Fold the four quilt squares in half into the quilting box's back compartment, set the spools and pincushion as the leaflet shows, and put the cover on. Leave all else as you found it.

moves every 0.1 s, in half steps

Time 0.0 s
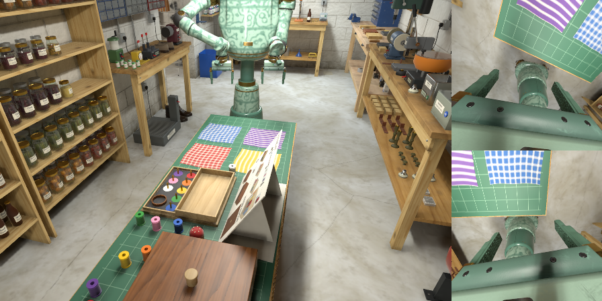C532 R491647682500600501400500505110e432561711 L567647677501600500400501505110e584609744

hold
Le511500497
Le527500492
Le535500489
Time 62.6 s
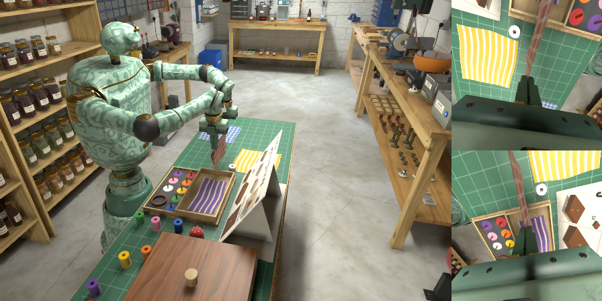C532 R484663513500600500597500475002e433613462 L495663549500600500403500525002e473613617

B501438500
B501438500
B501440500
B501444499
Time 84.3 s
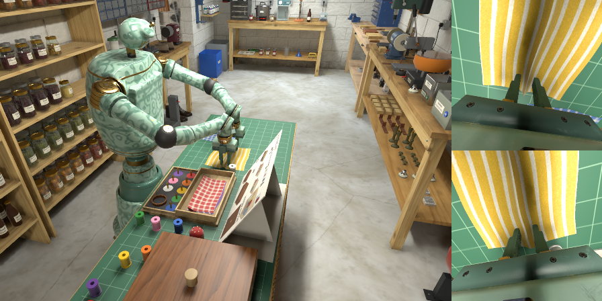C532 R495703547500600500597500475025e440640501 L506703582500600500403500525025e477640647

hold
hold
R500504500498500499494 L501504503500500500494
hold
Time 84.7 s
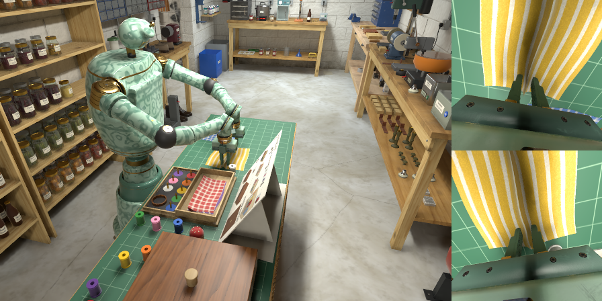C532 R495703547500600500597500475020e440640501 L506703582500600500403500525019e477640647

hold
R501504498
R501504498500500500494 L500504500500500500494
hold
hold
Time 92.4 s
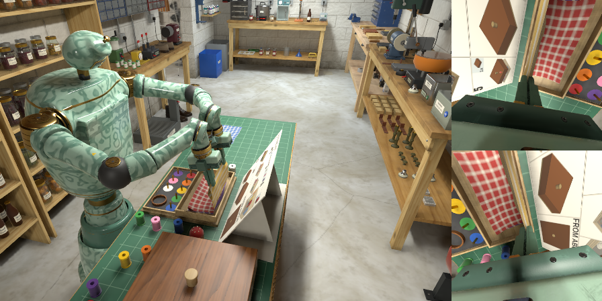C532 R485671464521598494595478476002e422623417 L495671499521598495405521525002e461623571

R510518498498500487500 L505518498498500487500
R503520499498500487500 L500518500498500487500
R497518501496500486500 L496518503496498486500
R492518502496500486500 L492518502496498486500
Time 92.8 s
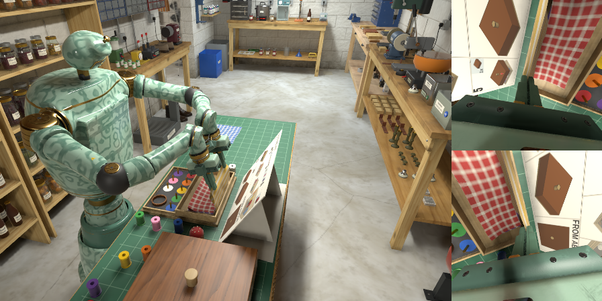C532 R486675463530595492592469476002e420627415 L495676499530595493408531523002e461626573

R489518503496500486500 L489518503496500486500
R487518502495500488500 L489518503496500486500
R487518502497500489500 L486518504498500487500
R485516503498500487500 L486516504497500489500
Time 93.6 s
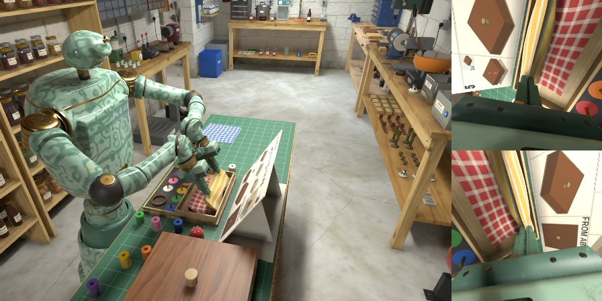C532 R480683465546588488585453478002e415633411 L489683501546588489415548522002e458633579

R482516504496500486500 L484514505497500489500
R482516504498500487500 L482516504497500489500
R482516504498500487500 L481516506496500486500
R484516505495500488500 L483514507496500486500
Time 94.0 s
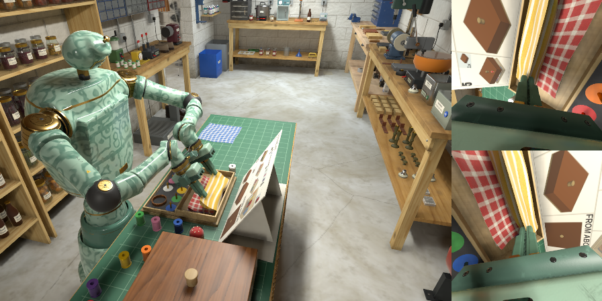C532 R476686466554583487581444479002e413637410 L485686502554583486419556521002e457637581

R484514505495500488500 L484514505498500487500
R484512505497500489500 L484514505497500489500
R483512502497502489500 L485512503497500489500
R485512503497500489500 L486512504498500490500
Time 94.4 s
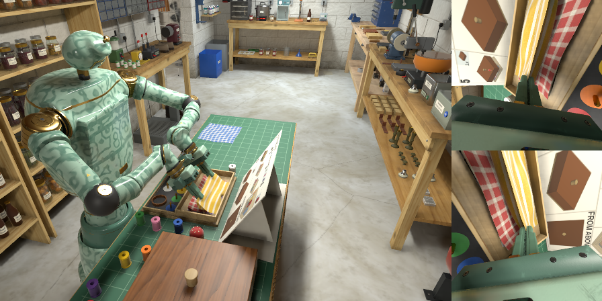C532 R473689467560578484576438481002e411641409 L482689503560578485424562519002e455640583

R486512504498500490500 L486510504498500490500
R486510504498500492500 L485510503498500492500
R486508504498500492500 L485508503498500492500
R486508504498500492500 L488508505498500492500
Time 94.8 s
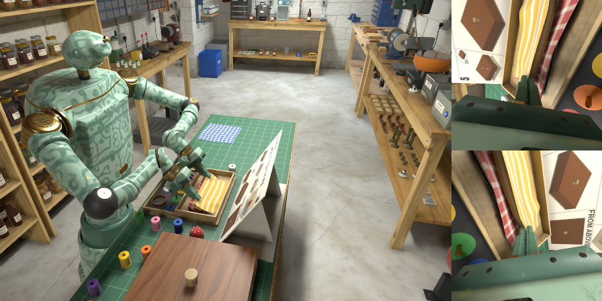C532 R470691468565574483572433482002e409644409 L479691503565574483428567519002e454643583

R487508502498500495500 L488508505499500493500
R489506503498500495500 L489506503498500495500
R490506502 L489506503498500495500
R490506502500500496500 L491506504
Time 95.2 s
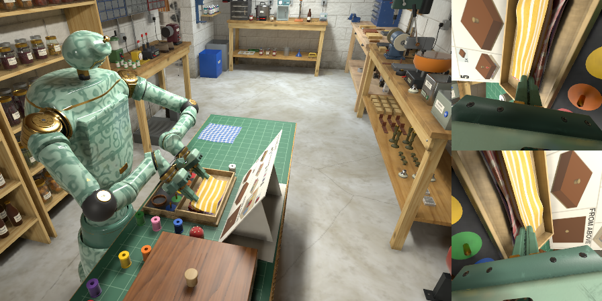C532 R468693468567572483569430482002e408646409 L477693504568571483431570518002e452646584

R490504502 L492504502499500497500
R495502502499500497500
L497500501
hold
hold
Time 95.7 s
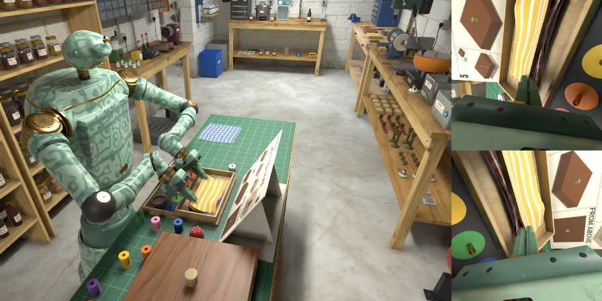C532 R467694468569571483568429482002e407647409 L476693504568571482431571518002e452646584

R493492501 L492492502
R487488502500500500514 L489488503500500500514
R490488502 L494488503
R500490500 L500490500
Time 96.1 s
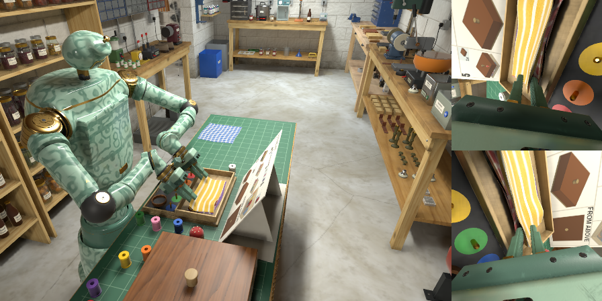C532 R466692469569571483568429482016e407647409 L475692505568571482431571518016e452646585

R500492500 L500492500
R496492503 L496492500
R492488502 L490488502
R489484503 L489484503
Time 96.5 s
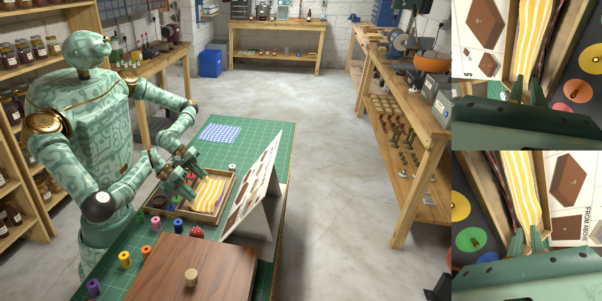C532 R465690469569571483568429482016e407647409 L474690505568571482431571518016e452646585

R487482502 L487484502
R485482503 L485482503
R484480505 L484478505
R482480504499500502505 L484478505500500500505
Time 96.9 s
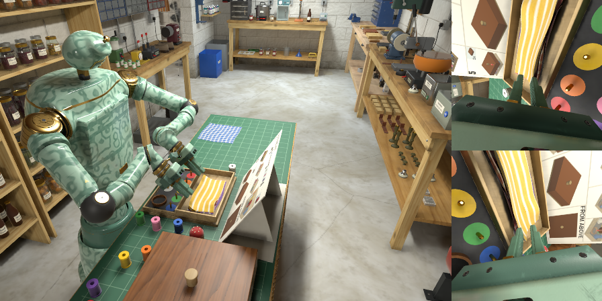C532 R463686469569571483568429482016e407647409 L472686505568571482431570518016e452646585

R486484504501500507500 L486486504502500505500
R486492504504500514508 L487492502504500514508
R486496504506500519500 L487494502507500520500
R485494503506500523505 L485494503507500524505
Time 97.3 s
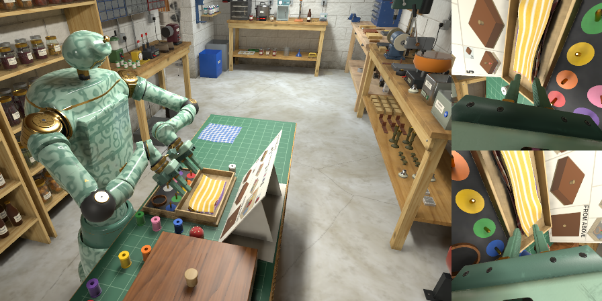C532 R460684470562577485574436481025e407645409 L469684506562577484426564520025e453645584

R484494505506500526500 L484494505506500526500
R483494507507500529505 L483494507507500529505
R481492506508500532500 L481492506508500532500
R479490505508502532505 L479492505510500532505
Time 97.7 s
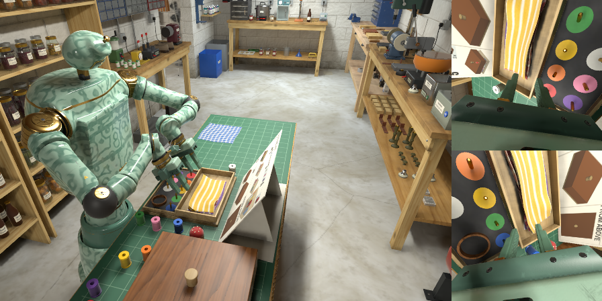C532 R456683471545588489586453478035e410641409 L465683507545589488414546522035e455641584

R479490505510500532500 L478492507510500532500
R478490507510500532505 L478490507508500532505
R478490507508500532500 L478490507508500532500
R481490506506500531505 L479490505509500530505
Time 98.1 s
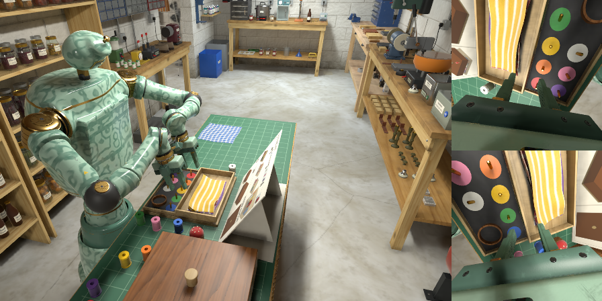C532 R452681472524597494594475476045e412636409 L461681508523597494406524524045e457635583

R481490506507500529500 L480490503507500529500
R484490505506500526505 L482490504506500526505
R485492503507500522500 L484492505507500522500
R487494502506500519500 L488492505507500517500
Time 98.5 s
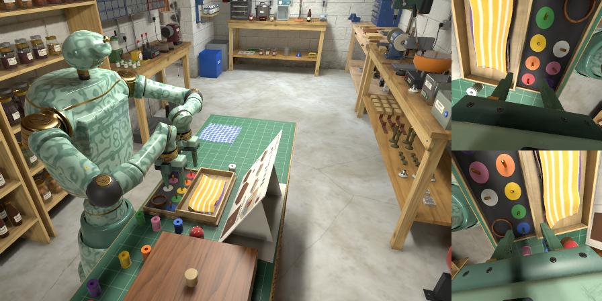C532 R448679473505600499597495475055e415632409 L457679509505600499403505525055e459632581

L493496501503500511500
R497498501
hold
L499498502
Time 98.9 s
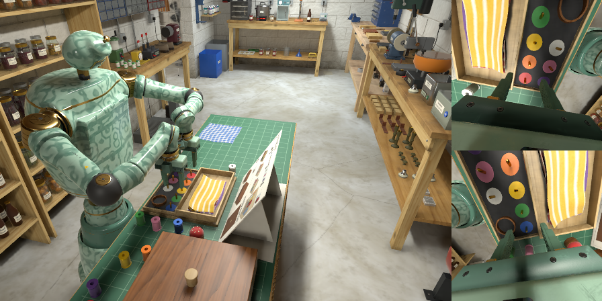C532 R448679473500600500597500475055e415632409 L457679509500600500403500525055e459631581

hold
B500503500
B500509500
B500516500
B500522500
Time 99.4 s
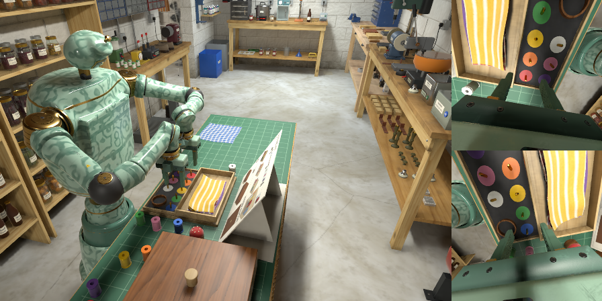C532 R448679476500600500597500475055e416632412 L457679512500600500403500525055e460631584

B500527500
B500533500
B500539500
B500545500
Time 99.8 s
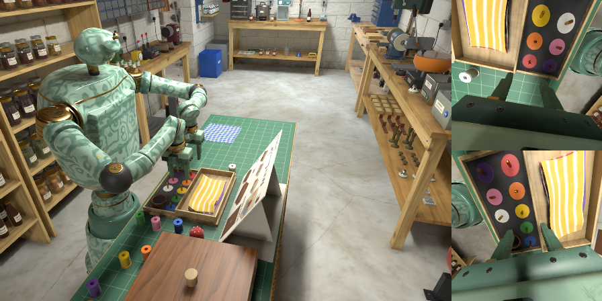C532 R452679489500600500597500475055e419632425 L461679525500600500403500525055e463631597

B500549500
B500554500
B500557500
B500560500
